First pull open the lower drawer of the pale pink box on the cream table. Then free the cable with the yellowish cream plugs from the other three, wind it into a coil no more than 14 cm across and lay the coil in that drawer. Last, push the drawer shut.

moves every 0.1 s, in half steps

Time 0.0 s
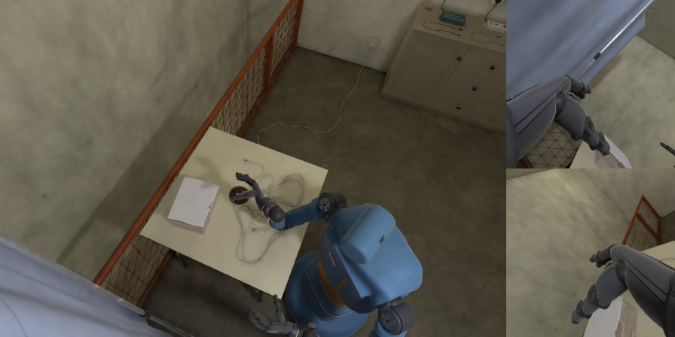C559 R489818418401505516516498599096t517487622i529606624m506607625r482607621e549891405 L517839297452495588584527547096t517513622i529394624m506393625r482393621e620893243

R502498501 L502498501
R504494502 L504494502
R504484500e504490487 L504484502e499490506
R506470501e511478481 L504470500e502476510
R506460501499500502500e516466481 L506458501499500502500e505462509
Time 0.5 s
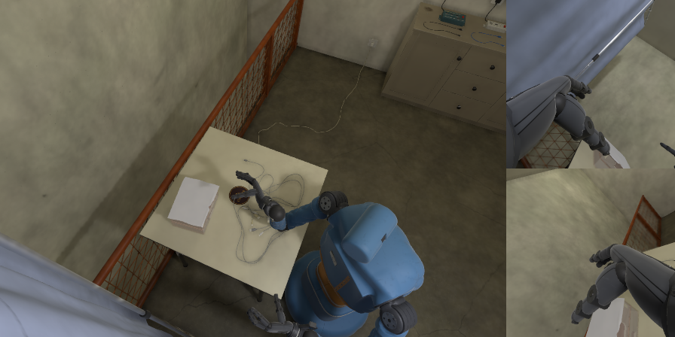C559 R490814418401504516516498599096t517487622i529606624m506607625r482607621e550888402 L518834297452495588584527547096t517513622i529394624m506393625r482393621e620891245

R504454502e513458482 L504452500e501456507
R502446501e505452480 L502446501e496454509
R503446499e505452485 L502448501e496454507
R503454499e511456492 L502454501e502454505
R502458501e514458494 L503458499e505454504
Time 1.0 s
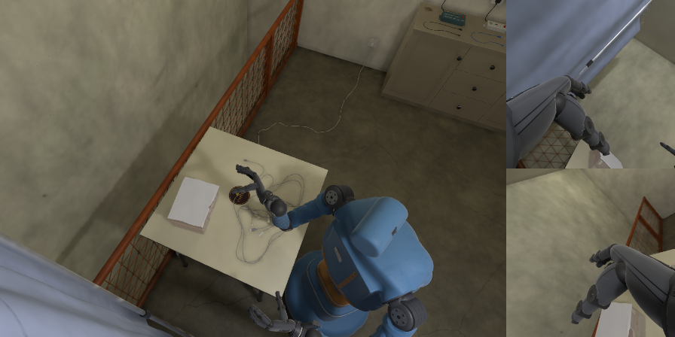C559 R490801418401504516516498599096t517487622i529606624m506607625r482607621e552875398 L518821297452495588584528547096t517513622i529394624m506393625r482393621e620879247

R502456501e512458493 L502458501e503454504
R502456501e511458492 L502456501e501454503
R503460499e512460493 L502460501e504454502
R503458499e512460495 L503458499e504454502
R503456499e510458494 L503458499e503454504
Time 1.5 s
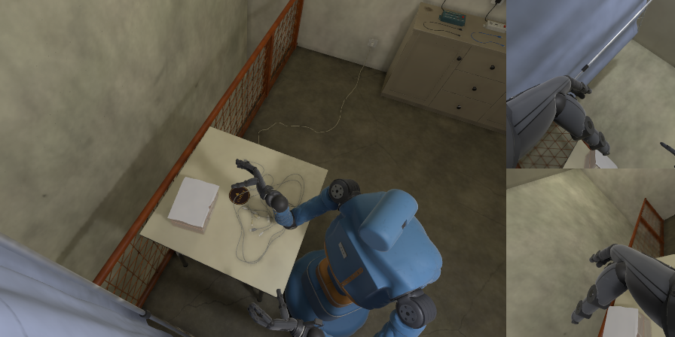C559 R490789418401504516516498599096t517487622i529606624m506607625r482607621e555864397 L518810297452495588584528547096t517513622i529394624m506393625r482393621e621867248

R502456501e510458494 L502456501e501454503
R502458501e510458494 L502458501e501454503
R502460501e512460493 L502458501e501456503
R503460499e511460492 L502458501e501456503
R503460499e510460494 L502460501e501456503
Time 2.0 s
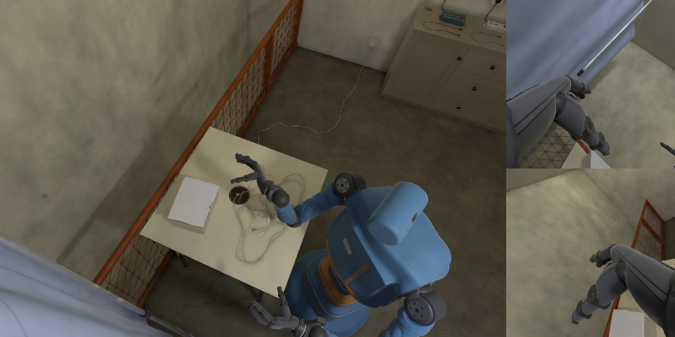C559 R490779418401504516516498599096t517487622i529606624m506607625r482607621e558852395 L518799297452495588584527547096t517513622i529394624m506393625r482393621e622855249

R502458501e509458491 L503460499e501456503
R500460500e510458489 L501460498e503456504
R500466500e515462492 L500464500e503456504
R502476501e517472493 L502476501e505464503
R502488501e512486490 Le503482504
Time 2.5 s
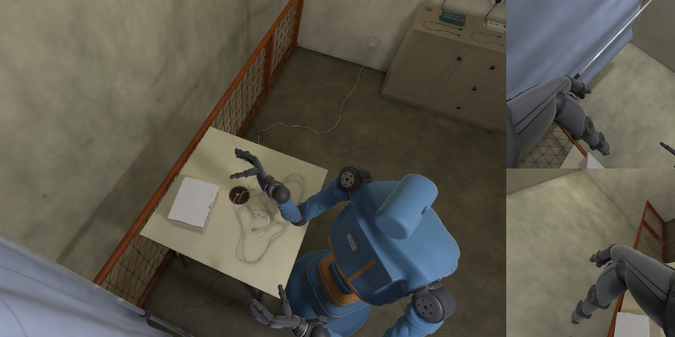C559 R490770418401504516516498599096t517487622i529606624m506607625r482607621e561842393 L517791297452495588584528547096t517513622i529394623m506393625r482393621e623844250

R501496498501500498500e504496491 L503498499501500498500
L500496500
hold
hold
hold
Rt509505502i500504498m500501500
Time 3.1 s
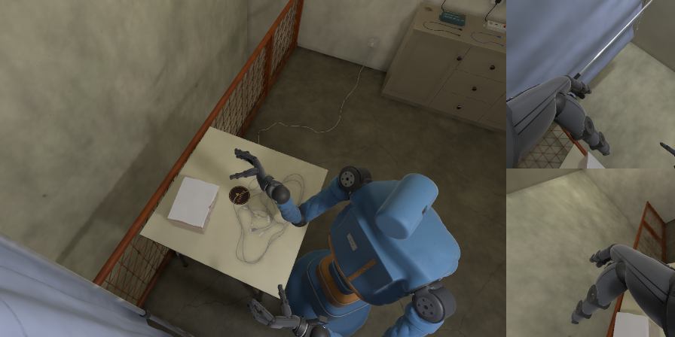C559 R489771418401505516516498599096t517487622i529606624m506607625r482607621e562842391 L517791297452495588584527547096t517513622i529394623m506393625r482393621e623843251

R504496502t540529501i502515493m500511498r500505499
Rt558559486i503524486m500523494r499515494
Rt547583465i503529479m500536484r498523488
Rt505585454i503525478m500532481r498524485
Rt483558466i502514486m500516488r498521484
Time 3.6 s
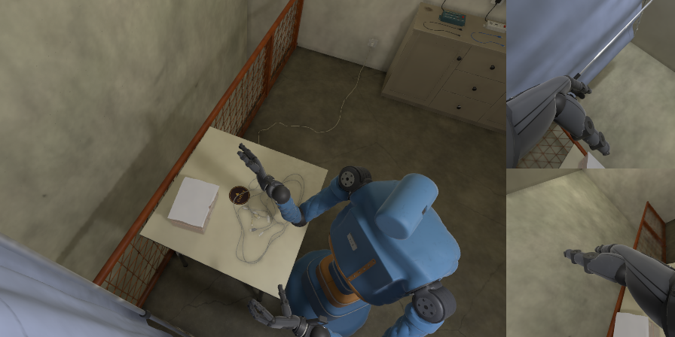C559 R489771418401505516516498599050t582574591i532635605m506644610r480630610e562842392 L517791297452495588584527547096t517513622i529394623m506393625r482393621e623843251

Rt485524485m500508492r499511490
Rt491507498i500500499m500500499r499505495
Rt494496508i499495505m500473517r501486510
Rt487489515i498483513m500416515r506436519
Rt479483516i498480514m500397474r509402488
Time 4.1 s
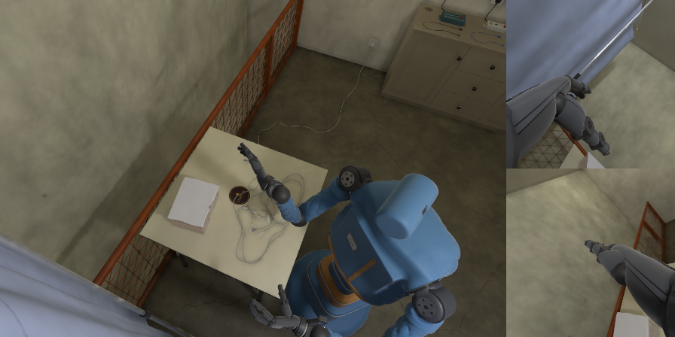C559 R489771418401505516516498599012t561593585i532630609m506613624r481617616e562842392 L517791297452495588584527547096t517513622i529394623m506393625r482393621e623843251

Rt475485510i498481511m500428444r506419447
Rt482490503i499490504m500474453
Rt491493500i499495501
Rt497493496i500498500m500500493r500500493
Rt498491493i500501499m500501495r500501495
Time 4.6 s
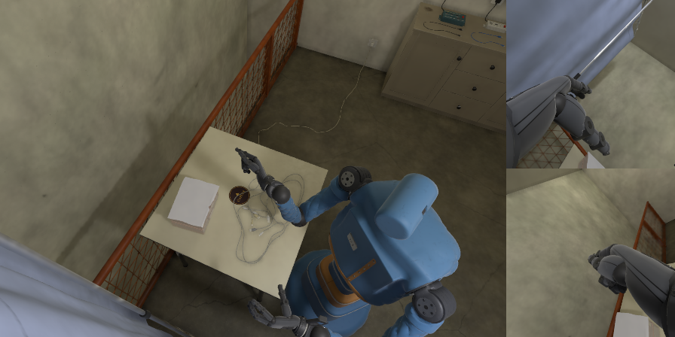C559 R489771418401505516516498599000t537584599i529608622m506540569r487536563e562842392 L517791297452495588584527547096t517513622i529394623m506393625r482393621e623843251

R501512498495500502500t498493496e505506509
R497532496489502504500i500503498m500500498e510514520
R492558494480504504500t499499499i500503498e518520536
R488582492472506507500t500499499i500503498e524522547
R487596489467508508500t500500499i500503498e526522551
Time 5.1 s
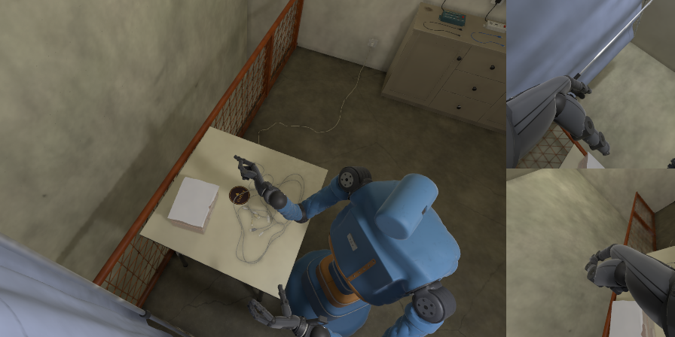C559 R487783417402504518518513597000t535577594i529607623m506540565r487537559e566846399 L517791297452495588584527547096t517513622i529394623m506393625r482393621e623843251

R486604489465508507500i500503498e525518548
R484606488465506507500i500504497e521512544 L503498499
R486606489465506507500i500504497e525514521
R486606489463508507500i500504497e528516498
R485604486463506507500i500504497e523512498
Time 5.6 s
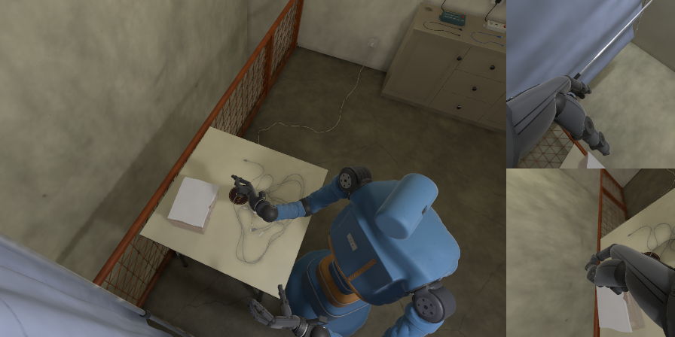C559 R483810414403503523522541588000t536577594i529606623m506540565r487537559e574850407 L517791297452495588584527547096t517513622i529394623m506393625r482393621e623843250

R485604486463506507500e521510502
R486606489464508509500e516508508
R486606489464508509500e510504516
R485604490463506507500e512504508
R486604489463506507500e514506489
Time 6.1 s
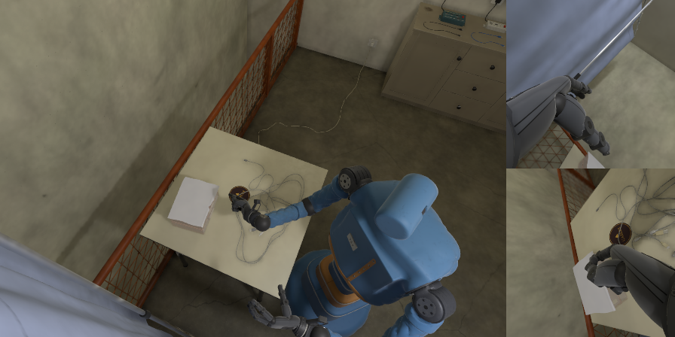C559 R478843410404505529523572565000t536577594i529606623m506540565r487537559e579853409 L517791297452495588584527547096t517513622i529394624m506393625r482393621e623843251

R486604487463506507500e517508479
R485604490465506507500e512506479
R481600493465506507500e504502482
R474590498475504506500e492496485
R467578504488502501500e478490491
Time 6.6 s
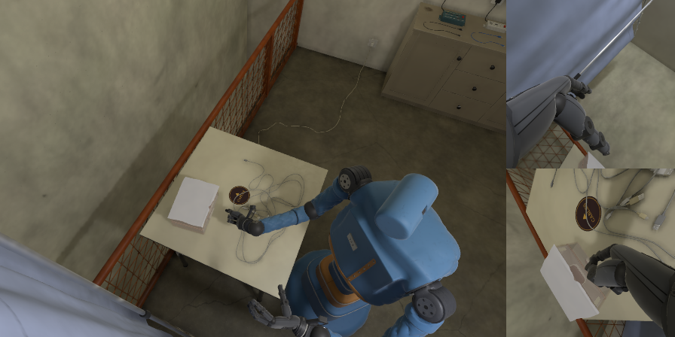C559 R472871408406508533521590539000t536577594i529606623m506540565r487537559e581854405 L517791297452495588584527547096t517513622i529394624m506393625r482393621e623843251

R463570508e465486494
R459564511
R461550512
R465534512
R468520511
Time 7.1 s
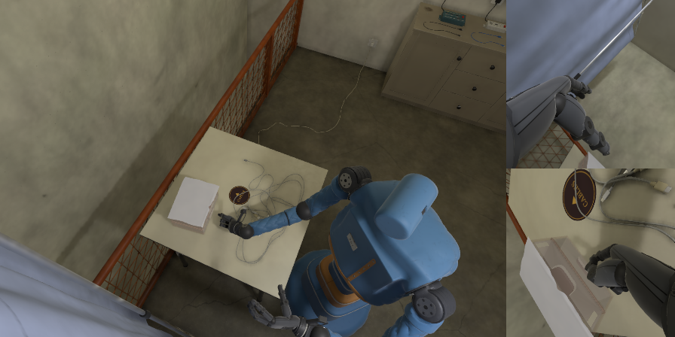C559 R461888411406508533521590537000t536577594i529606623m506540565r487537559e571849403 L517791297452495588584527547096t517513622i529394623m506393625r482393621e623843251

R471514510
R481508506
R495500502
hold
hold
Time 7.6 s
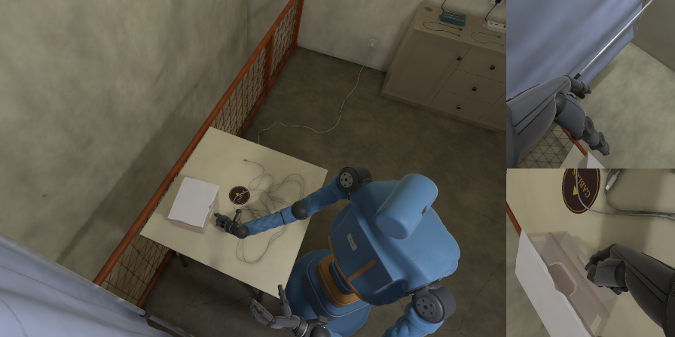C559 R457890412406509533521590537000t536577594i529606623m506540565r487537559e566846402 L517791297452495588584527547096t517513622i529394623m506393625r482393621e623843251

hold
hold
hold
R503492499
hold
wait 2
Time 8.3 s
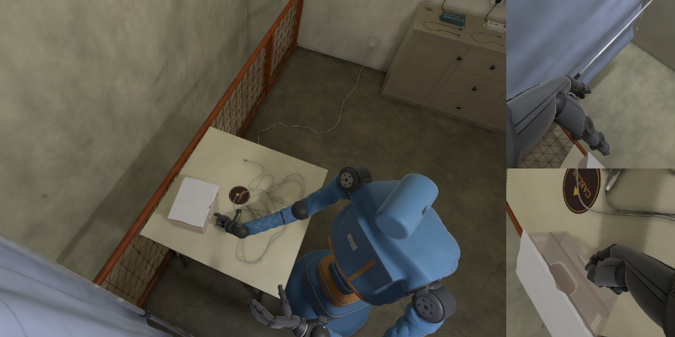C559 R457890412406509533521590537000t536577594i529606623m506540565r487537559e566846402 L517791297452495588584527547096t517513622i529394623m506393625r482393621e623843251

R493502505
R484506510
R482504509
R488500505
R494496504
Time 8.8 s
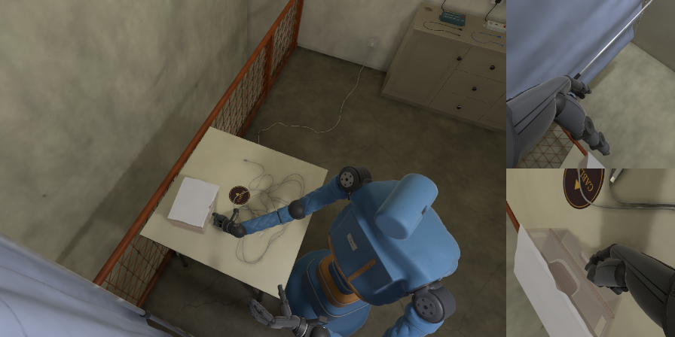C559 R453892414406509533521590537000t536577594i529606623m506540565r487537559e562843401 L517791297452495588584527547096t517513622i529394624m506393625r482393621e623843250

R494496504
R494494504
R495492502
R497488501i500503497
R500488500i500503497
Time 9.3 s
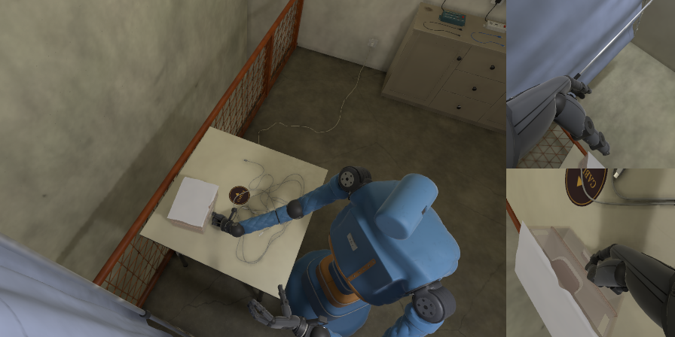C559 R451891414406509533522590537000t536577594i529609622m506540565r487537559e560841401 L517791297452495588584527547096t517513622i529394623m506393625r482393621e624843251

R500488500i500502497
R502488501i500502499
R508490497499500502500
R517492497i500499501
R521494494i500498501
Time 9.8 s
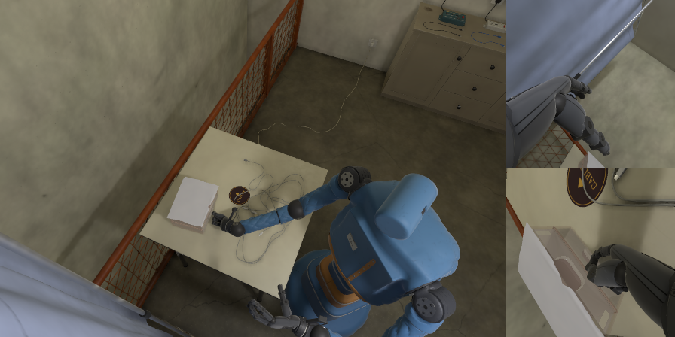C559 R452889414406508533521591537000t536577594i530612620m506540565r487537559e562843401 L517791297452495588584527547096t517513622i529394623m506393625r482393621e623843251

R523496494
R534498490
R544498488e538524509
R551498487
R551496487
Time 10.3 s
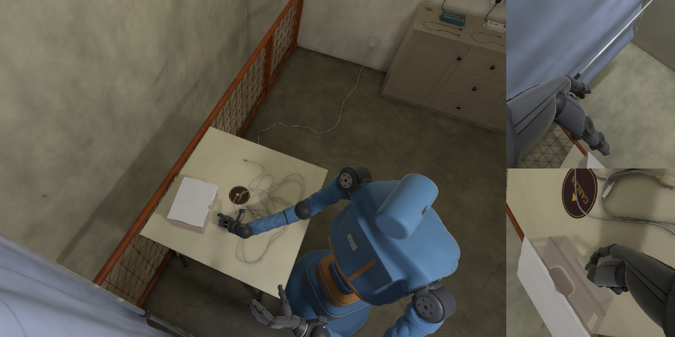C559 R462889411406509533521590537000t536577594i530610621m506540565r487537559e572849403 L517791297452495588584527547096t517513622i529394624m506393625r482393621e623843250

R553496483
R554496486
R554498486
R554498486
R552498485
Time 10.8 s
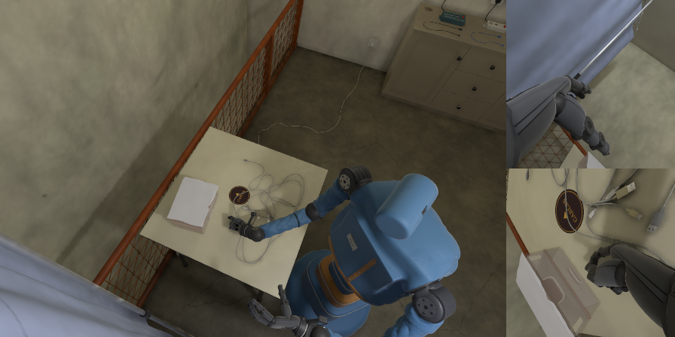C559 R476889407406509533521591537000t536577594i530610621m506540565r487537559e585855404 L517791297452495588584527547096t517513622i529394623m506393625r482393621e623843250

R546498487
R530502493
R515508496e505502504
R511508496
R515504496
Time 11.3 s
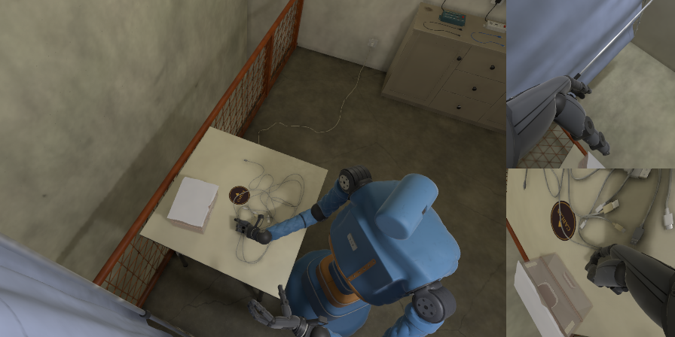C559 R483890405406508533521590537000t536577594i530610621m506540565r487537559e591857404 L517791297452495588584527547096t517513622i529394623m506393625r482393621e623843250

R523498494
R528496493e515502510
R520496496e507500512
hold
hold
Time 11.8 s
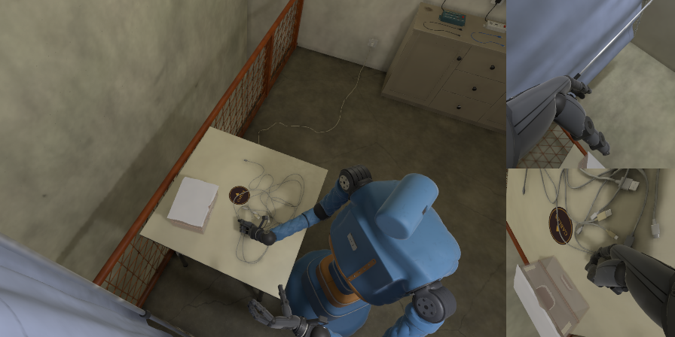C559 R488890403406508533521591537000t536577594i530610621m506540565r487537559e595858406 L517791297452495588584527547096t517513622i529394623m506393625r482393621e624843250

hold
R481498506
R458498513
R440496518
R435496519
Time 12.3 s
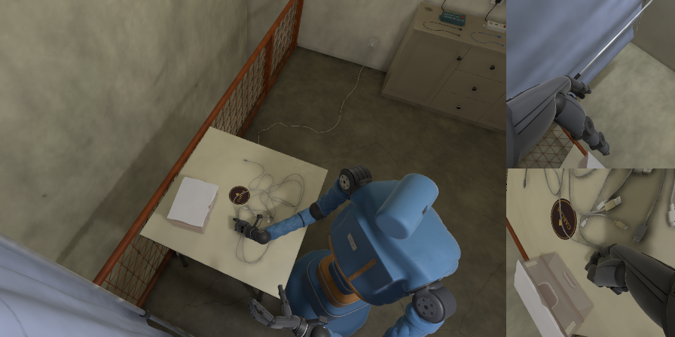C559 R480890406406508533521590537000t536577594i530610621m506540565r487537559e588856405 L517791297452495588584527547096t517513622i529394623m506393625r482393621e624843250

R430496521
R430496521
R430496521
R435496519
R447496517
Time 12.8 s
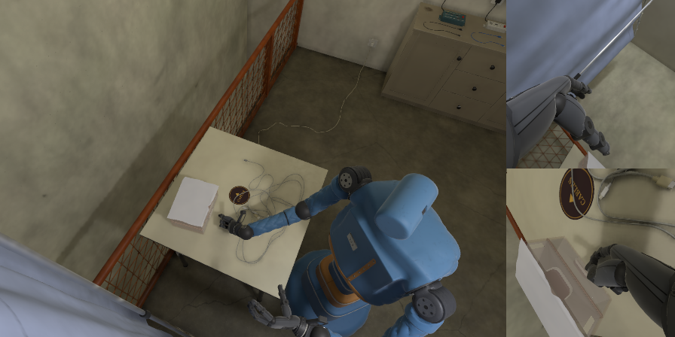C559 R460890411406508533521590537000t536577594i530610621m506540565r487537559e569848403 L517791297452495588584527547096t517513622i529394623m506393625r482393621e624843251

R461496512
R476496508
R487496505
R491498505
R489496504
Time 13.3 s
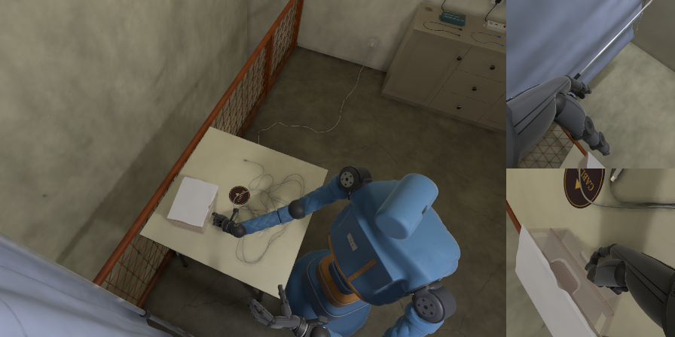C559 R452890414406508533521591537000t536577594i530610621m506540565r487537559e562843401 L517791297452495588584527547096t517513622i529394623m506393625r482393621e624843251

R489496504
R492496503
R496492503
R499490502
R502490501
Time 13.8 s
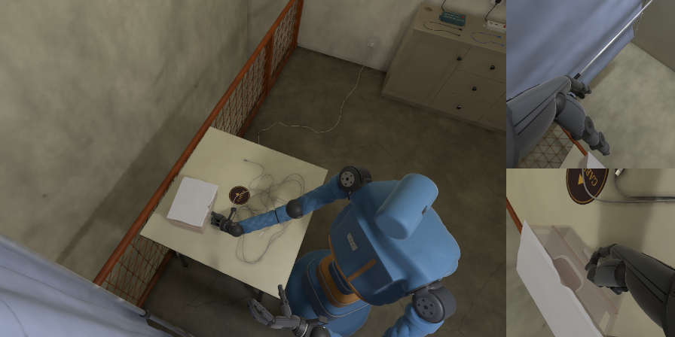C559 R450890414406508533521591537000t536577594i530610621m506540565r487537559e559841401 L517791297452495588584527547096t517513622i529394623m506393625r482393621e624843251

R503490499
R504490500
R504490500
hold
R502494501i500498501
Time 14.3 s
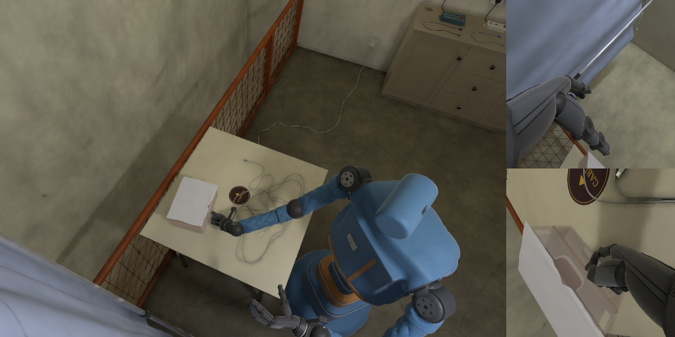C559 R450889414406508533521591537000t536577594i530611620m506540565r487537559e560841401 L517791297452495588584527547096t517513622i529394623m506393625r482393621e624843250

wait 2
Ri500497501
hold
R503494499
R504494500e496498507
R507496499
